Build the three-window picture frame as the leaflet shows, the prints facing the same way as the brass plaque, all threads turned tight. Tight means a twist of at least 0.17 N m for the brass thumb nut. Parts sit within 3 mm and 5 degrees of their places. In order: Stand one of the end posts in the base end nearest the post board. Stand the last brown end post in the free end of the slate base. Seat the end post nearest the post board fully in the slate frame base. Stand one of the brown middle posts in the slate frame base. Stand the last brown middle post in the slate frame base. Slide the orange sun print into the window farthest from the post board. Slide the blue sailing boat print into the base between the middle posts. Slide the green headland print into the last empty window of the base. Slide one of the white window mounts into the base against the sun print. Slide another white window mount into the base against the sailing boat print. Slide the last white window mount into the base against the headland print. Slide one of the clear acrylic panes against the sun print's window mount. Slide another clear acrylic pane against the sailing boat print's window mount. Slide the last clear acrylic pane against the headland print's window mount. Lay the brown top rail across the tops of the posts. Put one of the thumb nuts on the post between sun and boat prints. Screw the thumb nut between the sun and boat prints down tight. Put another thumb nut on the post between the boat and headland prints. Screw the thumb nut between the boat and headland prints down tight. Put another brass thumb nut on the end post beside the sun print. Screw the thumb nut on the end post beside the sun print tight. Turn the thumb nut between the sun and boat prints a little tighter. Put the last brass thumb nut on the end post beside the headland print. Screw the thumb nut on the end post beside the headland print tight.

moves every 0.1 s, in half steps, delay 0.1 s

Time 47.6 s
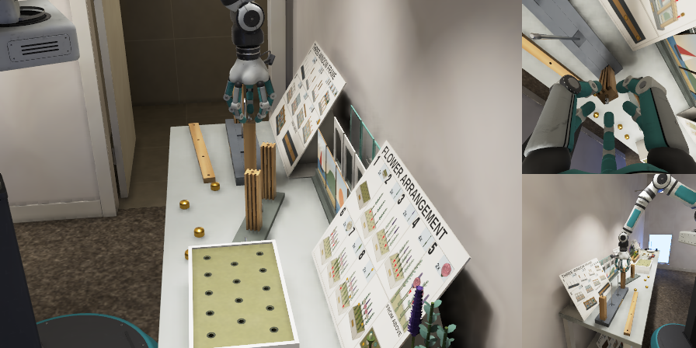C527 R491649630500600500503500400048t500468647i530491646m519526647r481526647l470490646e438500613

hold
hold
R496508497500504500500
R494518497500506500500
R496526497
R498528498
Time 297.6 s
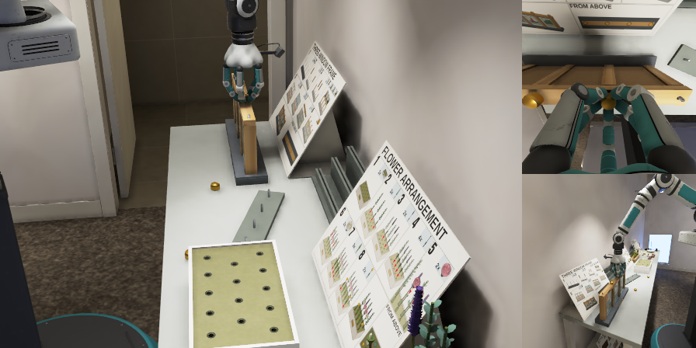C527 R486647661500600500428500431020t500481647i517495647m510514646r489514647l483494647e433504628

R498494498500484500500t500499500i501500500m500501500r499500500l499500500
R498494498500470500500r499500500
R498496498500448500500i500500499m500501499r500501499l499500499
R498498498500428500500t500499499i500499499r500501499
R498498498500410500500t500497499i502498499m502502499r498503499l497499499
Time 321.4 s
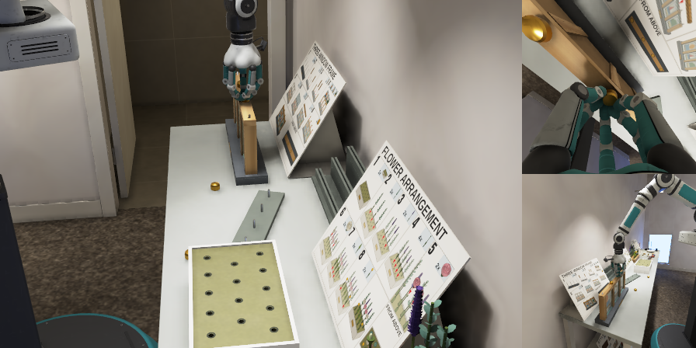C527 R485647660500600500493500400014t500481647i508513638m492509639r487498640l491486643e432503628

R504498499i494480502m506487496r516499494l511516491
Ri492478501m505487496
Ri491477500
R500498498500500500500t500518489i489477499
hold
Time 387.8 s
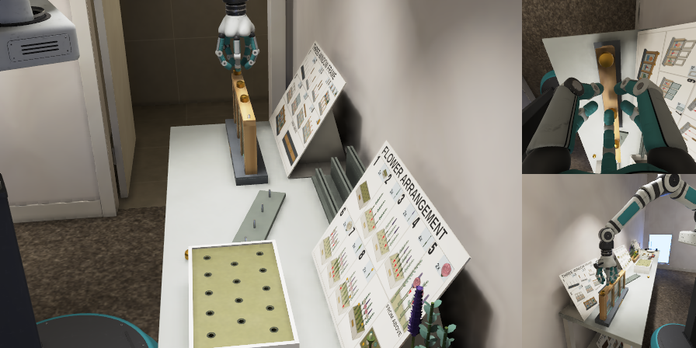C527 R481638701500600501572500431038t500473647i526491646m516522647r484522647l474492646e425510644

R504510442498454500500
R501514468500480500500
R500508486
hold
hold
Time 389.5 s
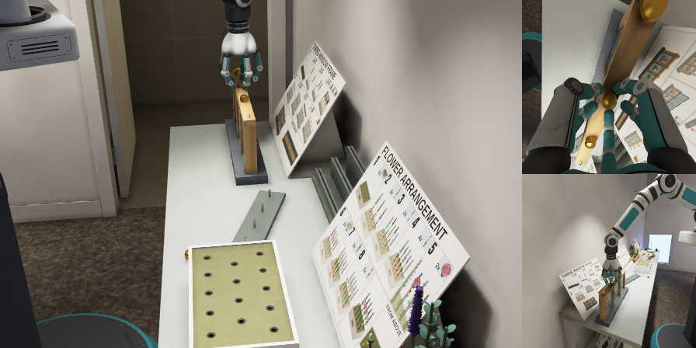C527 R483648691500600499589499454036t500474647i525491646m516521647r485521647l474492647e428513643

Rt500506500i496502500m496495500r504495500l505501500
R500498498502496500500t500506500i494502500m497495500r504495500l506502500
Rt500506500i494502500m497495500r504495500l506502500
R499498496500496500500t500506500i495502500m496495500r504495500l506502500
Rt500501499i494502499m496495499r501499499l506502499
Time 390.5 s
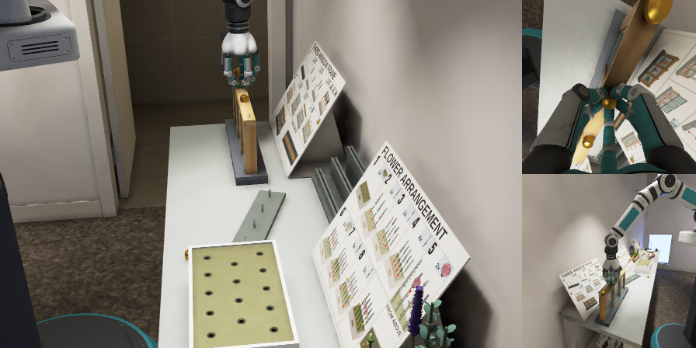C527 R483648691500600499591500458018t500483647i517495647m510515647r490514647l484495647e428513643

R498496498500504500500t500517491
R498496498502528500500
R498496498502552500500
R501496496502566500500
R500496498502564500500i480509487m485482486r511480486l521503487
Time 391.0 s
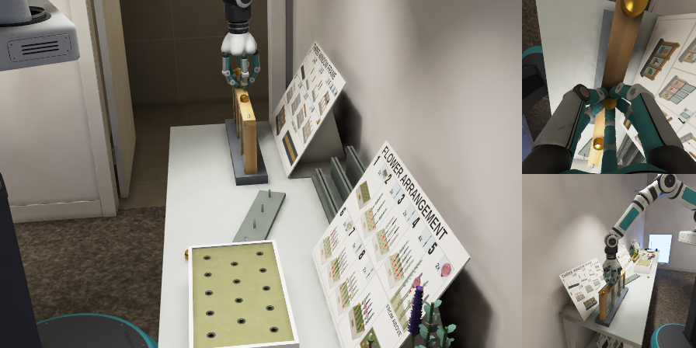C527 R482648691500600500573501432018t500483647i516492647m512513647r493515647l484497646e428513642

R500496498500540500500
Ri481512487m483484486r508478486l521501488
R500496498500502498500
Ri482514487m482485486r506477487l521500488
hold
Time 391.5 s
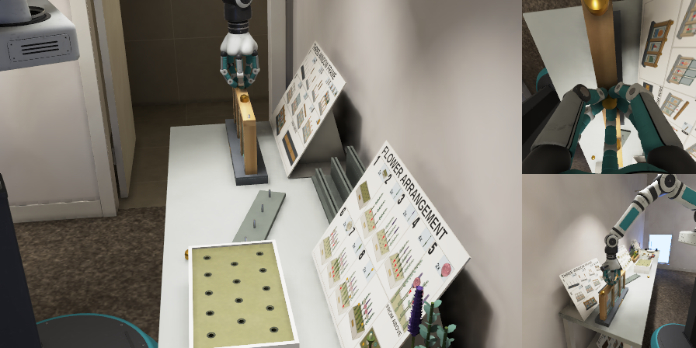C527 R482648691500600500560500420018t500483647i516492647m512513647r493515647l484496646e428513642

R500496498500506500500
R500496498500530500500
R500496498500550500500i482515487m482485486r506477486l521500488
R500496498500538500500
hold
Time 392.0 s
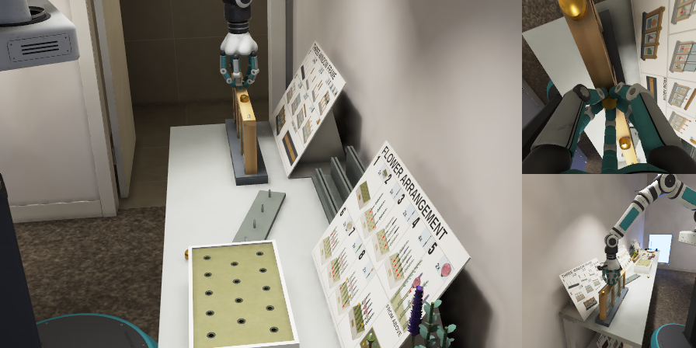C527 R482648691500600500540500408018t500483647i516492647m512513647r493515647l484496646e428513642

Rt501517490i482516487m481486486r505476486l522498488
hold
R501496496502508500500
R501496496502530500500t501517490m481486486r504475486
R499496496500550500500
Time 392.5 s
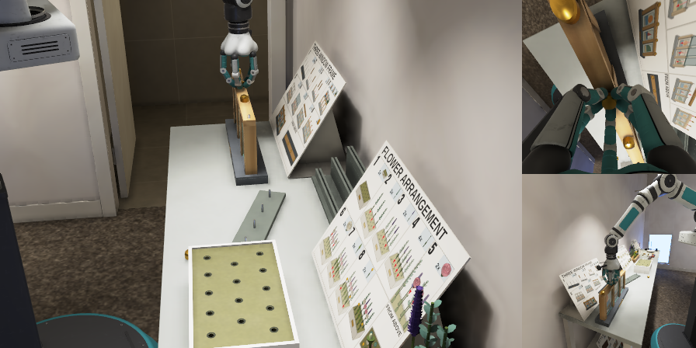C527 R483648691500600501532501405018t500483647i517496647m512513647r492515647l484495647e428513642

R498496498500540500500
R500496498500518500500t501517490i481511487m480487487r503475486
R498498498500496500500
hold
Rt501518490i482510487m479489487r503474486l522500487
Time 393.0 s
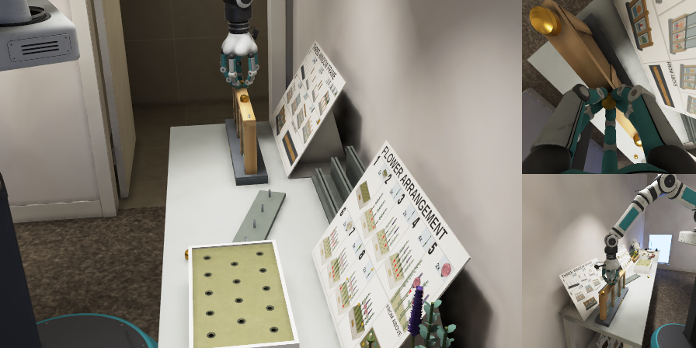C527 R483648691500600501519501402018t500482647i517497646m512512647r492515647l484495647e428513642

hold
Rt501518490r502474486
Rt501512494i488506493m489490492r504483491l515501492
R499498496500500500500t500503499i497502499m497498499r500496499l504500499
Rt500499500i501500500m501500500r499500500l499500500
Rm500501500r499500500
Rt500500499r499500499l499499499
R498498498t500500499i500500499m499501499r499500499
Rt500497499i503499499m501503499r497502499l497498499
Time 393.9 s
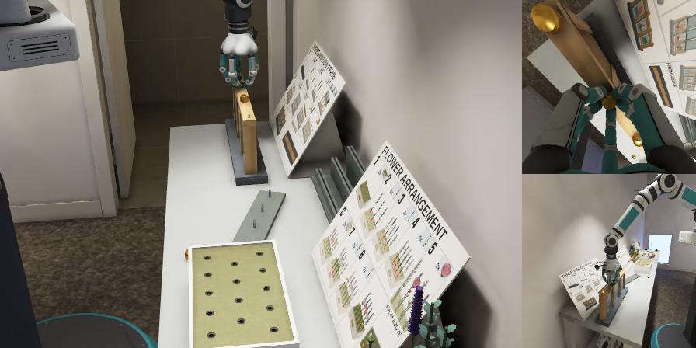C527 R483648691499600500520501402023t500480648i519496647m513514647r492517647l481494647e428513642

Rt500493499i507497499m503507499r493505500l494497500
Rt500492500i508496500m504509500r492506500l493498501
Rt500495500i505497501m502506501r495504501l495499501
R500488498t500499500i501499501r498501500
R499472496l499500500
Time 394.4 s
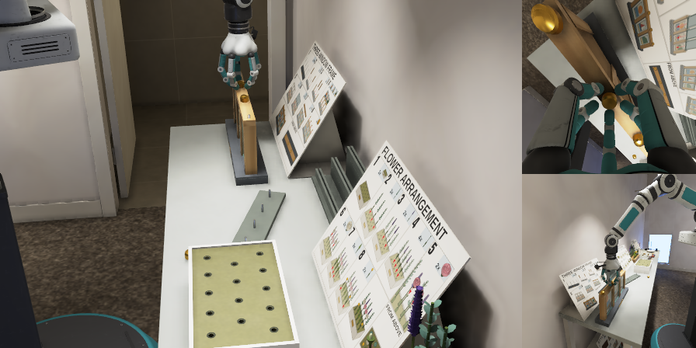C527 R482647691499600500520500402039t500472647i527492647m517522647r484522647l475492647e428513642

R498448489500496500500i499500500
R496432479500490500500
R491444448500484500500
R485474412500480500500
R484500394500476500500
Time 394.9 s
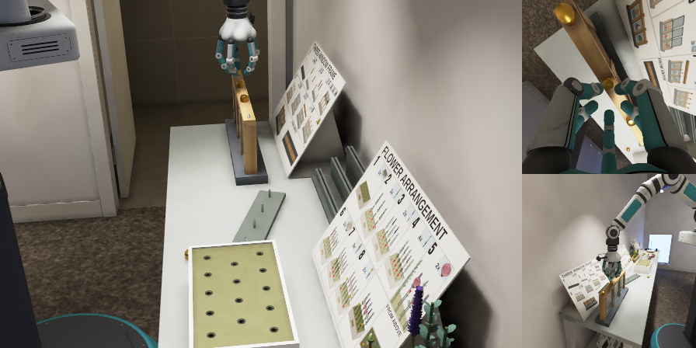C527 R481635683500600500528500404038t500473647i526492647m516522647r484522647l475492647e425500635

R482512391500470500500
R482520393500470500500
R482524393500472500500
R482526393498476500500
R482526393498478500500
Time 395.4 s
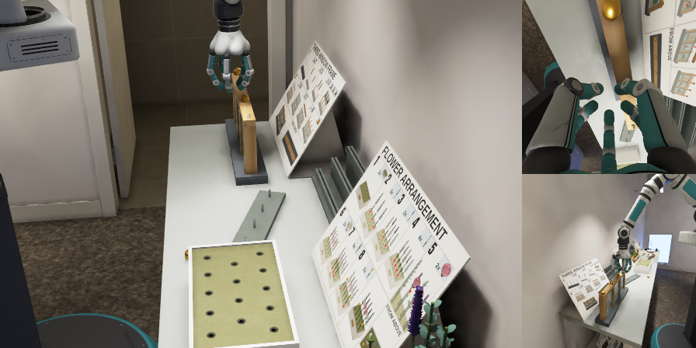C527 R477640655500600501552501414038t500473647i526492647m516522647r484522647l475492647e427493623

R482528393500478500500
R482528393500478500500
R482528393500478500500
R481528395498478500500
R481528395498478500500
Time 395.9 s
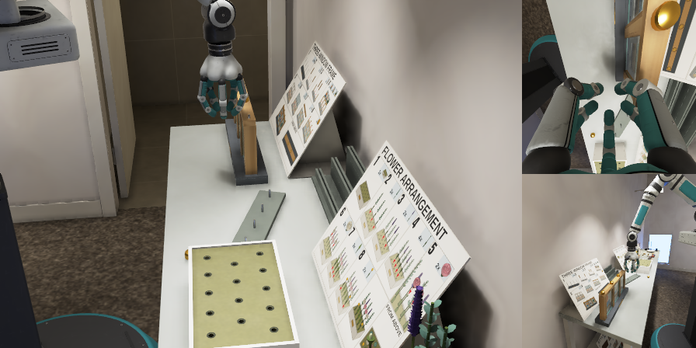C527 R472648627500600501568501427038t500473647i526492647m516522647r484522647l475492647e432493610

R481526395500478500500
R482526393500478500500
R482528393498478500500
R481528395498478500500
R481526395498478498500
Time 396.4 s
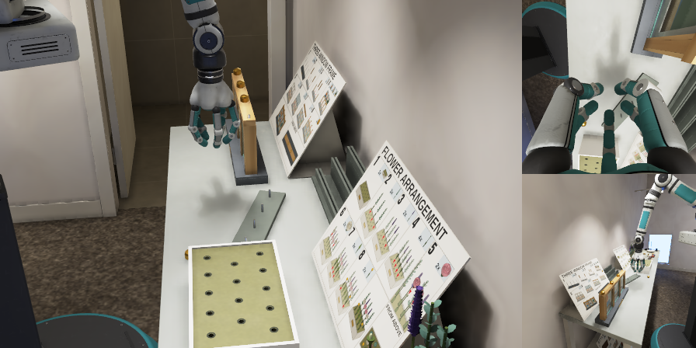C527 R468656599500600501582501442038t500473647i526492647m516522647r484522647l475492647e438496594

R481526395500478498500
R479528395500478500500
R481528395498478500500
R481528397498476500500
R481532397498472500500
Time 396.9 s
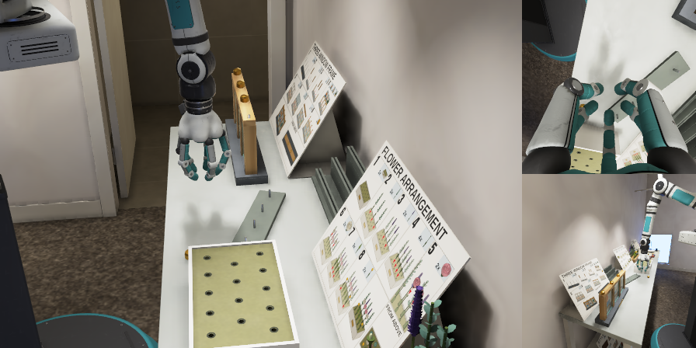C527 R464663571500600501592500460038t500473647i526492647m516522647r484522647l475492647e441502572

R483536400498468500500
R482544404500470500500
R483552408500474500500
R485562422498480500500
R487568443498486500500
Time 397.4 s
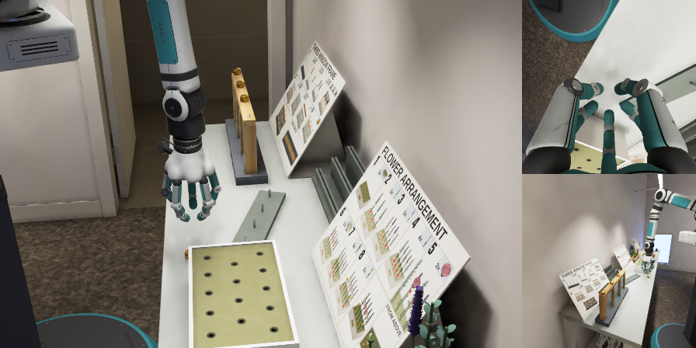C527 R460676545500600501599500484038t500473647i526492647m516522647r484522647l475492647e441515552

R491558468498490500500
R496540485498494498500
R499520496498496498500
hold
R498498502500500500500
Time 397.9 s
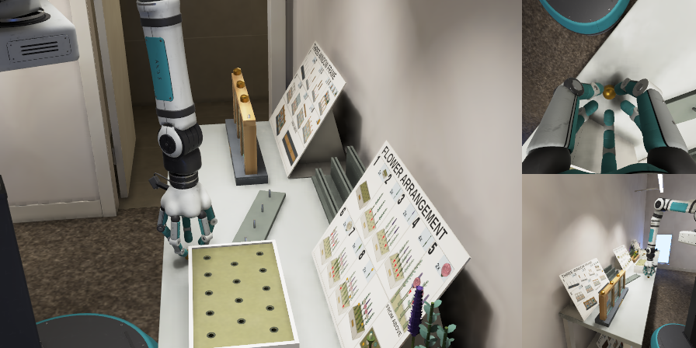C527 R459687538500600500600500492038t500473647i526492647m516522647r484522647l475492647e442525547

hold
hold
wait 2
R500498502
R499498504
R497498504
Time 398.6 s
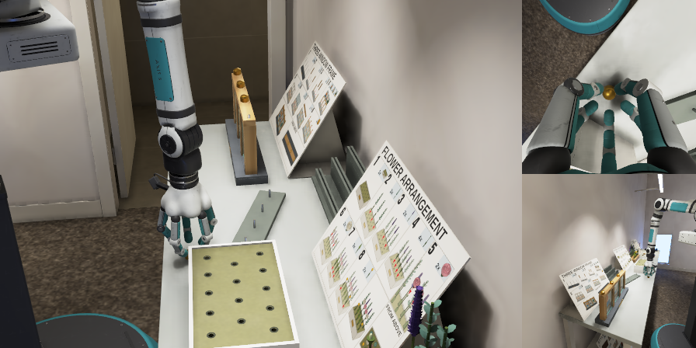C527 R459687539500600501600500491038t500473647i526492647m516522647r484522647l475492647e442525548

hold
R498498502
hold
R498502502
R498508502
R498514502
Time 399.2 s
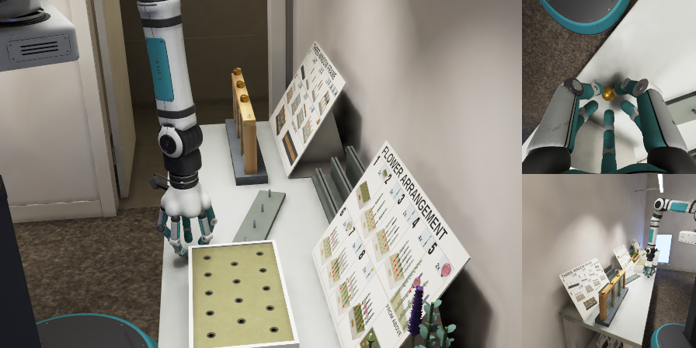C527 R459688539500600501600500491038t500473647i526492647m516522647r484522647l475492647e442525548

R498518502
R498520500
R498518500
R498514500
hold
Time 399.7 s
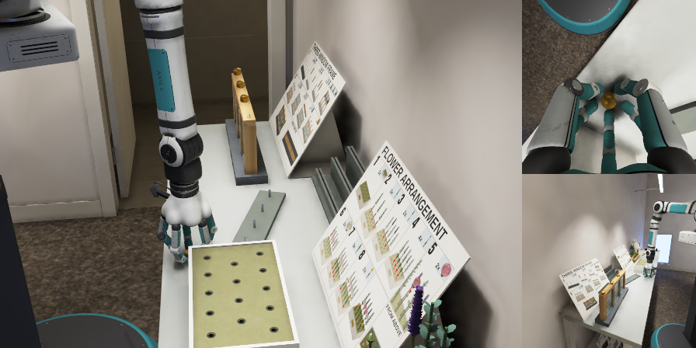C527 R459693539500600501600500491038t500473647i526492647m516522647r484522647l475492647e443530547

hold
hold
R498500502500498500500t500503500i497501500m498497500r501498500l503501500
Rt500505500i495501500m496495500r503496500l505502500
R498500502500496500500t500505500i495501500l505502500
Rt500505500i494502500m496495500r503496500l505502500
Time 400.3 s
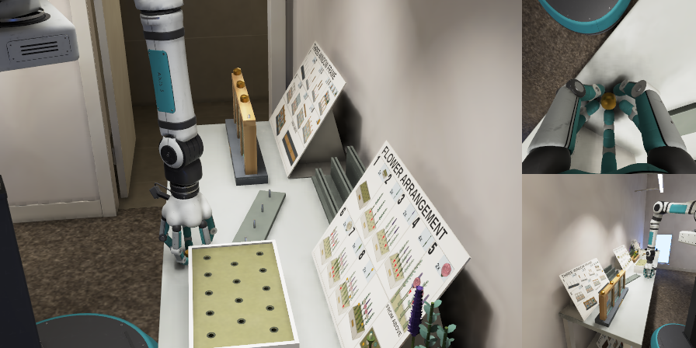C527 R459693539500600500600500493030t500477647i522493647m514519647r486519647l478493647e443530547

R496500501500496500500t500505500i495502500m496495500r503496500l505502500
Rt500505500i494502500m496495500r503496500l505502500
Rt500506500i494502500m496495500r503496500l503501500
Rt500502499i497500499m499498499r501499499
R498502502t500505496i492502495m495493495r504494496l509502495
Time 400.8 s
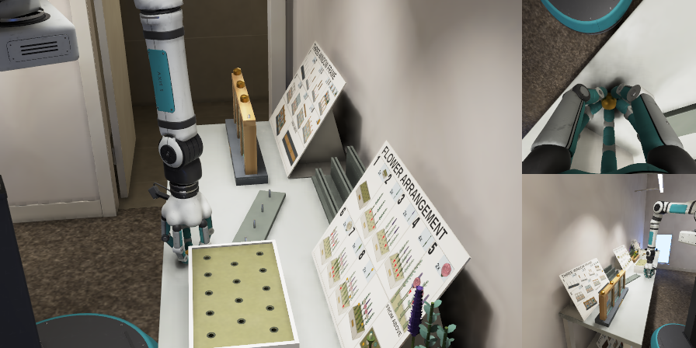C527 R459693539500600500600500495021t500482648i518495648m510515648r489516648l481495648e443530547

Rt500509495i487504492m492488492r508489493l515504492
R498500502t500512494i484505490m490485490r510487491l517505490
R498488502r509487492
R499472506500494500500
R509460530500470500500
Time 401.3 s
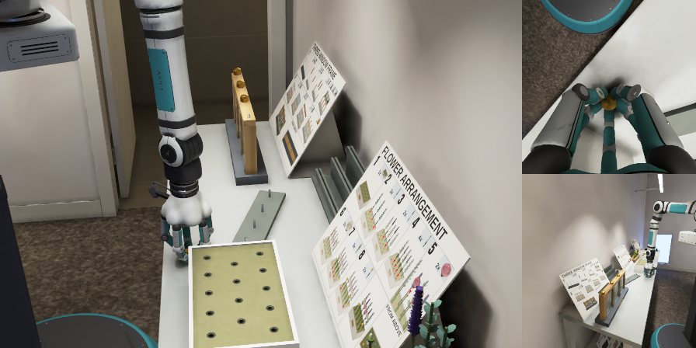C527 R459691539500600500600500496019t500483647i517495647m510514647r490515646l483495647e443528548

R520454560500440500500
R527450582500420500500
R527446590500412500500
R529446592500408500500
R529446592500408500500
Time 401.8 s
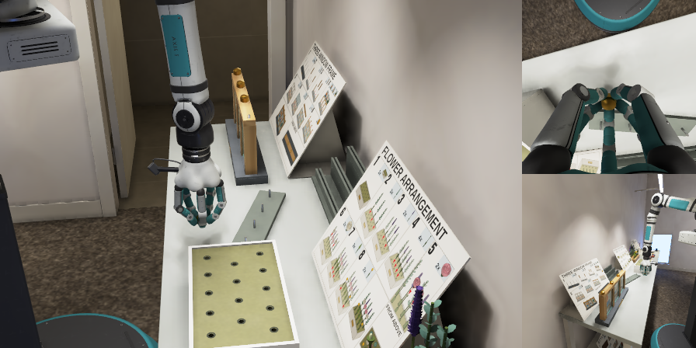C527 R466676562500600500572500569019t500483647i517495647m510514647r490515646l483495647e446515566

R529446590500408500500
R529446590500408500500
R531446591500408500500
R529446592502408500500
R529446592502408500500
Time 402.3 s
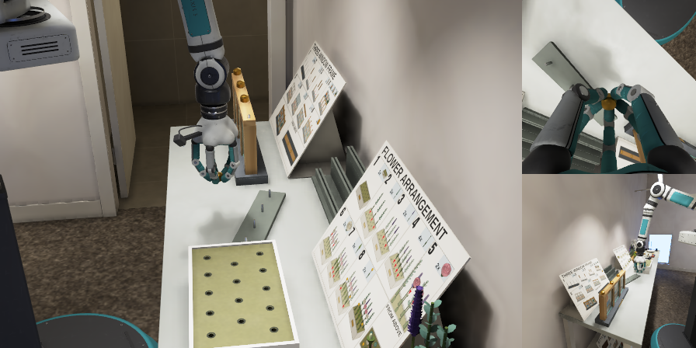C527 R474664585500600499503501600019t500483647i517495647m510514647r490515646l483495647e443504586

R529446590502408500500
R529446588500408500500
R529448588500406500500
R528452584502402500500
R525456577502400500500
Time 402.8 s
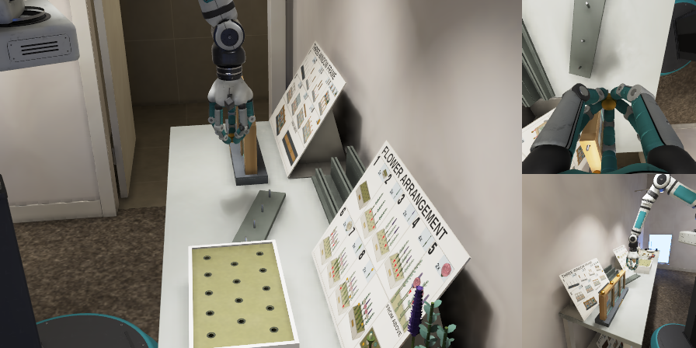C527 R482650609500600499425500566019t500483647i517495647m510514647r490515646l483495647e437496601

R523462567502400500500
R520470558502404500500
R522474563502424500500
R521478565500448500500t500511494r507487492l516506491
R516492551500468500500
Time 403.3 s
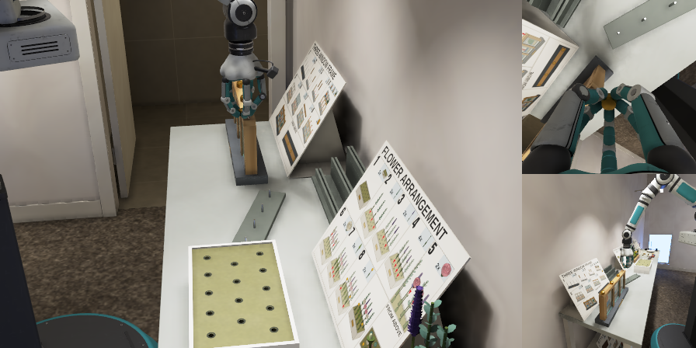C527 R488642627500600499400500497019t500483647i517495647m510514647r490515646l483495647e434495610

R509506530500480500500
R502508511502490500500
hold
hold
hold
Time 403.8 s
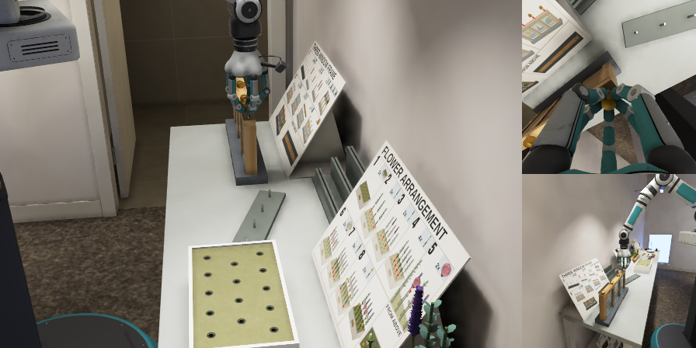C527 R489644631499600500401499488019t500483647i517495647m510514647r489514646l483495647e435497612

R500498498
hold
R500498498500500498500
R503500496
R503502494500502498500
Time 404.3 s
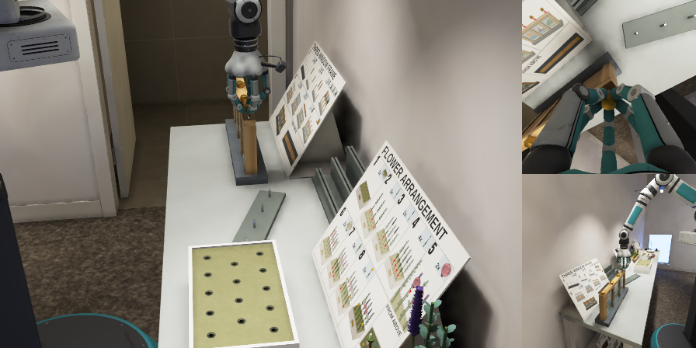C527 R490644631500600500401500488019t500483647i517495647m510514647r489514646l483495647e435497612

R503504494
R503506496
R500506498
R498506498
R498506500
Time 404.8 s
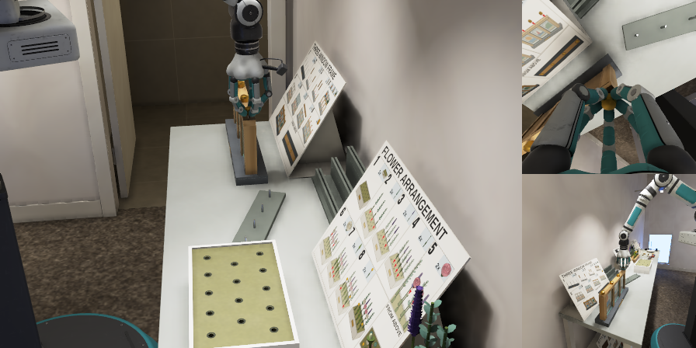C527 R490646630501600500401500489019t500483647i517495647m510514647r489514646l483495647e436498612

R500504500
hold
R498498498i485504492m492485491r508487492l516507491
hold
hold
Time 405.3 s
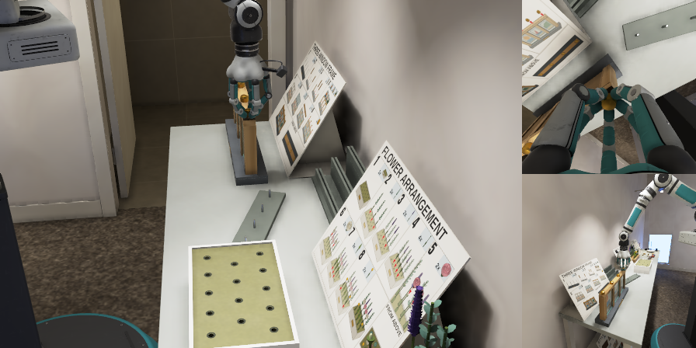C527 R490646630501600500401501489019t500483647i517495647m510514647r490515646l483495647e436499612

hold
hold
R501498496
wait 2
R499498496500528500500
R499498496500558500500i485505492m490486491l516505491
R499498496500584500500
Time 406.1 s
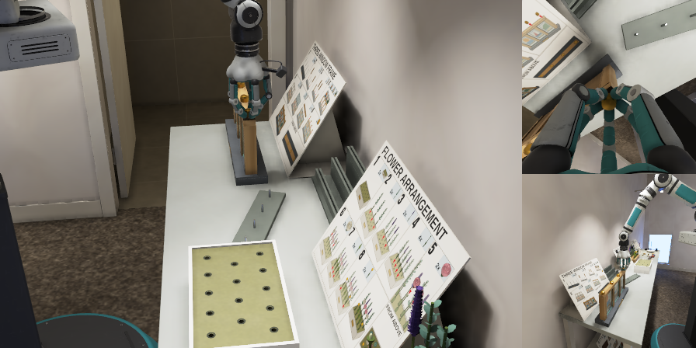C527 R490646630500600500400500502019t500483647i517495647m510514647r490515646l483496647e436499612

R499498496500600500500
R501498496500608500500
R500498498500608500500
R498498498500608498500
R499498496500610498500
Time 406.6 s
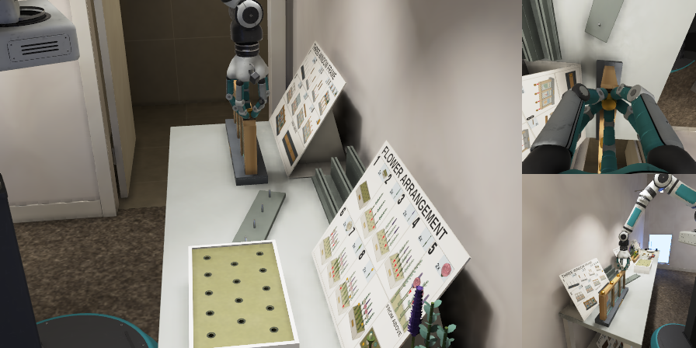C527 R490646630500600500441500581019t500483646i517495647m510514647r490515646l483495647e436499612

R501498496502610500500
R501500496502608500500
R501500496500608500500
R501498496500608500500
R501496496500608500500
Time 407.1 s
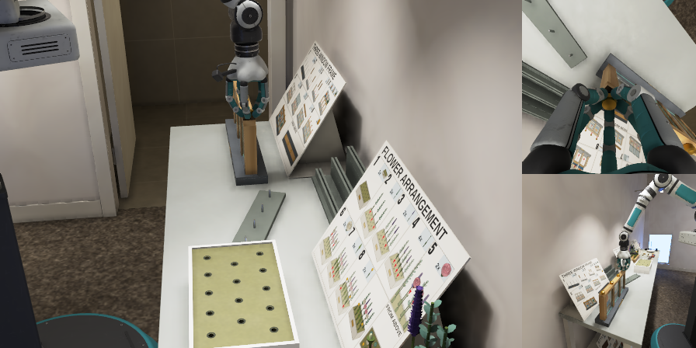C527 R490647630500600500546500589019t500483646i517495647m510514647r490515646l483495647e437499612

R501496496500608500500
R501498496500608498500
R501498496500610498500
R501496496502610500500
R501496496502608500500i485506491m490485490r506486492
